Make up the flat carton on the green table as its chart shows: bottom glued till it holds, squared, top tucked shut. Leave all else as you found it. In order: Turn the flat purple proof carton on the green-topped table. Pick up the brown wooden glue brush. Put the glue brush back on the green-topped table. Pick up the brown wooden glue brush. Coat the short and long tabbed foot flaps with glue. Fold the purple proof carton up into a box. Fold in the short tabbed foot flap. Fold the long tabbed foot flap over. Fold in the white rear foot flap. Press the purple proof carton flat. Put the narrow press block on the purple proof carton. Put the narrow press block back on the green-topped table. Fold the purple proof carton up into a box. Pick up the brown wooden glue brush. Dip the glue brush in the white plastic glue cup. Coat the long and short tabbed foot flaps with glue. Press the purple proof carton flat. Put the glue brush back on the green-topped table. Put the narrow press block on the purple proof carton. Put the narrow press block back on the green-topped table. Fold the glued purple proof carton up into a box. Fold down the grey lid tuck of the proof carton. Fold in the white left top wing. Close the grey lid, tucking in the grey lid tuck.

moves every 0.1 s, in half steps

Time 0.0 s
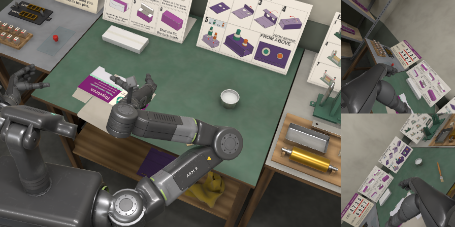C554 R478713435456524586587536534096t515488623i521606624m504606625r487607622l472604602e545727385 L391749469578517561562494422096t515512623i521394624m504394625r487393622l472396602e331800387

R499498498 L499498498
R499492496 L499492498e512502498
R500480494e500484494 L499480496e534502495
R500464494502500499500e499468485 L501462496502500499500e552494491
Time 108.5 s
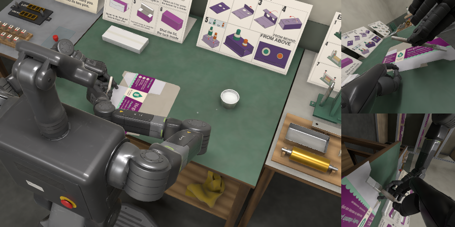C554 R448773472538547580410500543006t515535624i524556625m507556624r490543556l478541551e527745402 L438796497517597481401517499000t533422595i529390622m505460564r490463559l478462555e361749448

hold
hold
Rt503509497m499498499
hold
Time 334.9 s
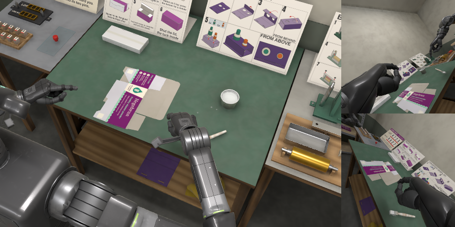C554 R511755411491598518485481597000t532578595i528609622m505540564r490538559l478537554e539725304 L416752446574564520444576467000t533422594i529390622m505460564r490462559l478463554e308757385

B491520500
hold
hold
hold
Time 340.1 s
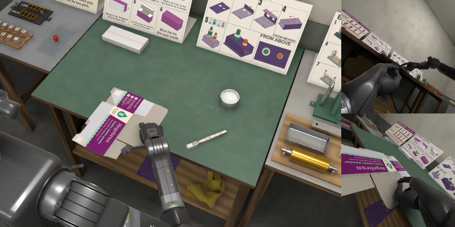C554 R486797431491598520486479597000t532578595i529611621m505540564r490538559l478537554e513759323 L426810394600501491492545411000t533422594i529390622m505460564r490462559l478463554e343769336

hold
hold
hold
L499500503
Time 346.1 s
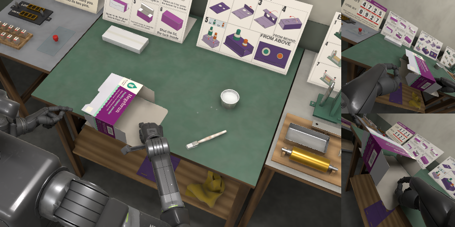C554 R486797431491598520486479597000t532578595i529610621m505540564r490538559l478537554e513758322 L412778439588546488490493401000t533422594i529390622m505460564r490462559l478463554e293737406

L490478615e508440574
L496482577e509462547
hold
hold
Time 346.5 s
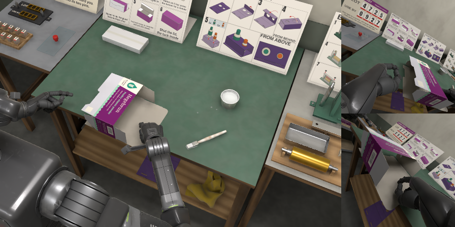C554 R486797431491598520486479597000t532578595i529609621m505540564r490538559l478537554e513759322 L411775452588546488490493401000t533422594i529390622m505460564r490462559l478463554e294729416

hold
hold
hold
hold
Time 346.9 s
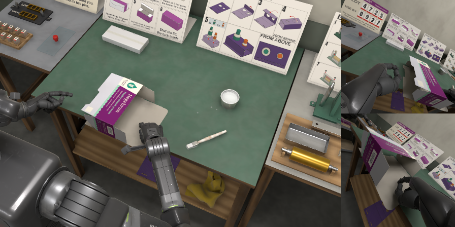C554 R486797431491598520486479597000t532578595i529610621m505540564r490538559l478537554e513759322 L411775451588546488490493401000t533422594i529390622m505460564r490462559l478463554e294729416

Ri499496501 L504500500
hold
hold
hold
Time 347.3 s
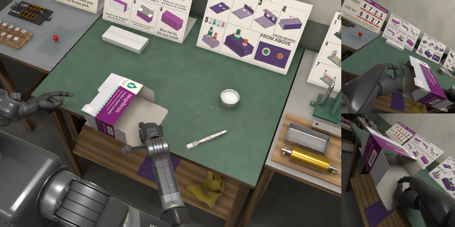C554 R486797431491598519486479597000t532578595i529610621m505540564r490538559l478537554e513759322 L411775451588546488490493401000t533422594i529390622m505460564r490462559l478463554e295729416

Ri499495502
L505496502501502497500
L517486503503504492500
Ri500495502 L532470503505510487500
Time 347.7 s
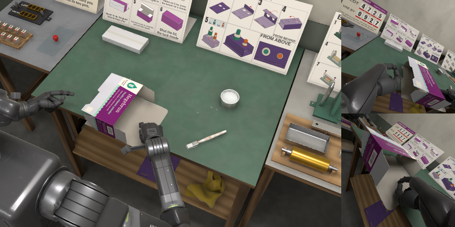C554 R486797431491598520486479597000t532578595i528610621m505540564r490538559l478537554e513759322 L413774452589543487488495401000t533422594i529390622m505460564r490462559l478463554e295730416

L547452500508514479500
L555434501513520472500
L559422499515524466500
Ri500496502 L559412499518528463500
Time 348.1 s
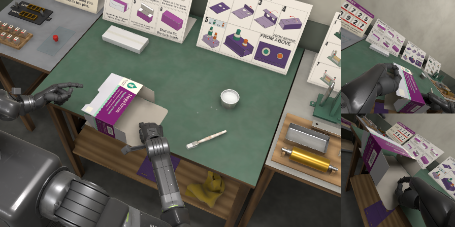C554 R486797431491598520486479597000t532578595i529610621m505540564r490538559l478537554e513759322 L423760451593528477475506403000t533422594i529390622m505460564r490462559l478463554e299736416

L554408497520530462500
L542412496523530465500
L529420495525530468500e553578471
L515436500524528476500e560580463
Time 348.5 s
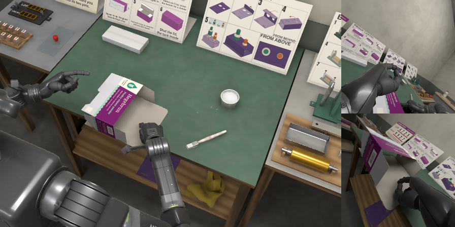C554 R486797431490598520486479597000t532578595i529610622m505540564r490538559l478537554e513759322 L431743449592512461460528413000t533422594i529390622m505460564r490462559l478463554e307749413

Ri499497501 L501458506519524484500e564580457
L486482513514520493500e565574454
L474508519510514502500e567570451
L464530523504510509500e568562446
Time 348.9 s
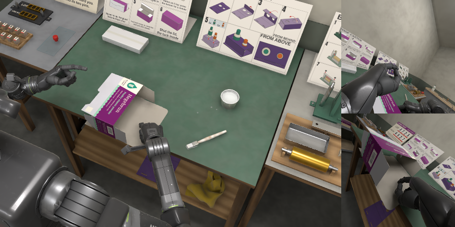C554 R486797431490598520486479597000t532578595i529610621m505540564r490538559l478537554e513759322 L427741451587513452451537421000t533422594i529390622m505460564r490462559l478463554e319763405

Ri500496501 L456552525496506515500e568556446
L450568521490504520500e565548445
L446582516482500524500e562542444
L447586509475500523500e558532449
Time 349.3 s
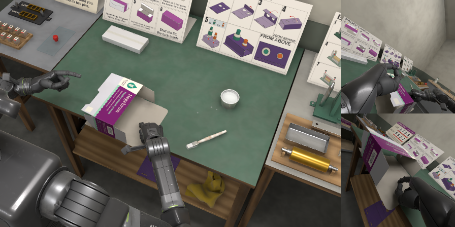C554 R486797431490598520486479597000t532578595i529610621m505540564r490538559l478537554e513759322 L418755455584520450446524419000t533422594i529390622m505460564r490462559l478463554e332773394

L447588500471498522500e552526451
L450582492470500521500e547520458
L456572487473500517500e539516464
Ri499496502 L467558487477500513500e529510473
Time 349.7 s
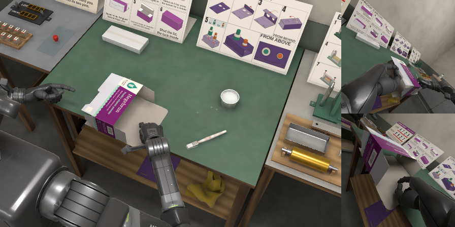C554 R486797431490598520486479597000t532578595i529610621m505540564r490538559l478537554e513759322 L408770453582520446445502416000t533422594i529390622m505460564r490462559l478463554e341777385

L477544489483500510500e521506479
L485526492490500507500e512504488
hold
L498502501498500501500
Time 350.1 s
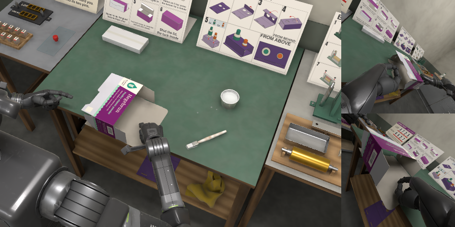C554 R486797431490598520486479597000t532578595i529610621m505540564r490538559l478537554e513759322 L405775451582519445445494416000t533422594i529390622m505460564r490462559l478463554e344778382

hold
hold
Ri499495501
hold
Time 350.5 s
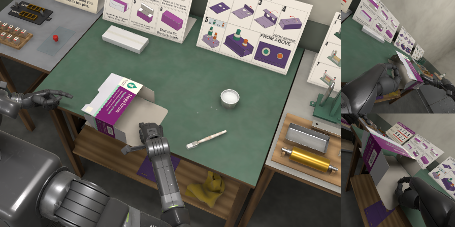C554 R486797431490598520486479597000t532578595i529610621m505540564r490538559l478537554e513759322 L406775452582519445445494416000t533422594i529390622m505460564r490462559l478463554e344778382

hold
hold
Ri500494502
hold
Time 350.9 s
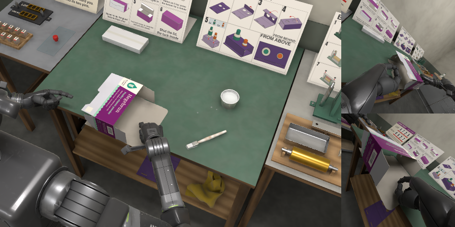C554 R486797431490598519486479597000t532578595i529610621m505540564r490538559l478537554e513759323 L406775452582519445445494416000t533422594i529390622m505460564r490462559l478463554e344778382

hold
R500498500 L501508469e475496470
R500486500 L505518436e451492439
R504462500 L509526410e436488420
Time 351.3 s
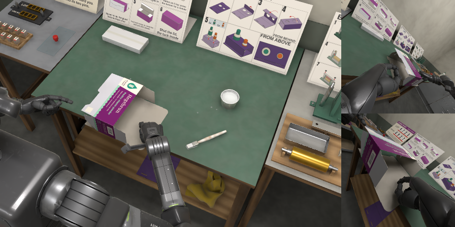C554 R486795431491598518486480597000t532578595i529606622m505540564r490538559l478537554e513758323 L406777444581519445445494416000t533422594i529390622m505460564r490462559l478463554e340778377

R511436499i499497502 L518522412500500500500e446484426
R512408507498502501500i500503500 L534518418e471488434
R505396515498506501500i500505499 L555514428e486490447
R473406532496510502500 L569510439e496496464
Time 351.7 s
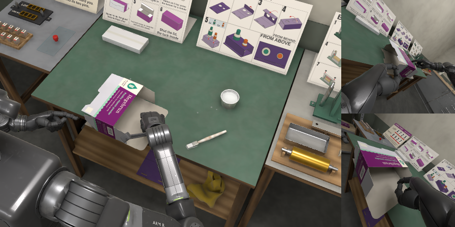C554 R488779432491598518488481598000t532578595i529608622m505540564r490538559l478537554e517754326 L414780429581520445445494416000t533422594i529390622m505460564r490462559l478463554e333775364

R441422548495514504500i500502499 L570506452e495496480
R417434559494516505500 L548504471e498498492
R418442560493516503500 L521502488
R435476559495512503500
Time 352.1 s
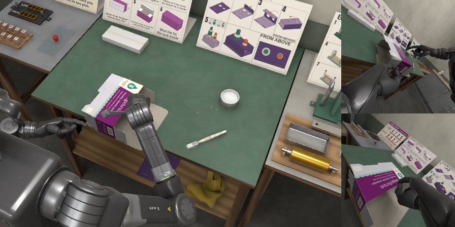C554 R474767442490598515499485599000t532578595i529609622m505540564r490538559l478537554e511757345 L422781424581519445445494417000t533422594i529390622m505460564r490462559l478463554e332775362

R459512554
R481536535
R493532514
R501524497
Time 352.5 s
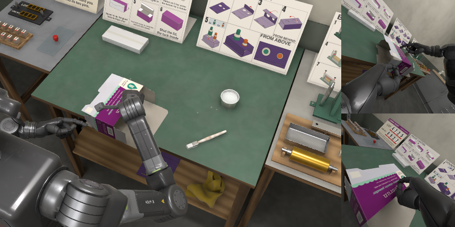C554 R470772448490598514500486599000t532578595i529609622m505540564r490538559l478537554e506759352 L422781424581519445445494416000t533422594i529390622m505460564r490462559l478463554e332775362

R503516492
R503512492
R502512490
hold
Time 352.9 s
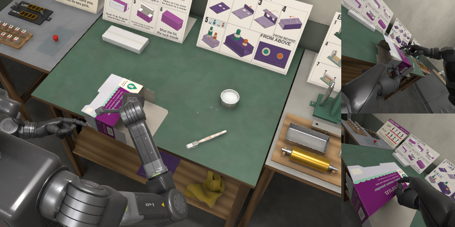C554 R470774447489598515500485599000t532578595i529613620m505540564r490538559l478537554e506760350 L421781424581519445445494416000t533422594i529390622m505460564r490462559l478463554e332775362

R503508496
hold
Ri499496501
hold
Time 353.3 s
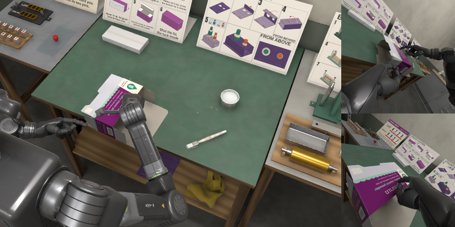C554 R470774446489598516500484599000t532578595i530613620m505540564r490538559l478537554e506761349 L422781424581519445445494416000t533422594i529390622m505460564r490462559l478463554e332775362

Ri499494502
Ri499495502
hold
Ri498494502
